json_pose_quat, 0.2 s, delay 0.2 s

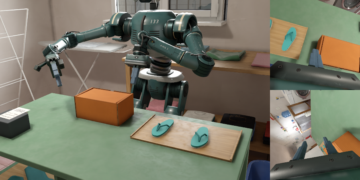R 640 -161 198, 51 73 -45, -40 -26 -88, 55. L 473 146 185, 53 6 -85, 12 -99 1, 0. Base. Camera 1489 821 565, -79 -52 -33, -54 84 -3
{"right": {"position": [0.640, -0.161, 0.198], "rotation": [0.512, -0.787, 0.328, -0.109], "gripper": 0.055}, "left": {"position": [0.473, 0.146, 0.185], "rotation": [0.011, -0.960, -0.061, -0.274], "gripper": 0.000}, "base": [0.000, 0.000, 0.000]}

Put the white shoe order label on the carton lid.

{"right": {"position": [0.668, -0.195, 0.183], "rotation": [0.534, -0.739, 0.358, -0.199]}, "left": {"position": [0.516, 0.145, 0.193], "rotation": [0.003, -0.990, -0.051, -0.133]}}
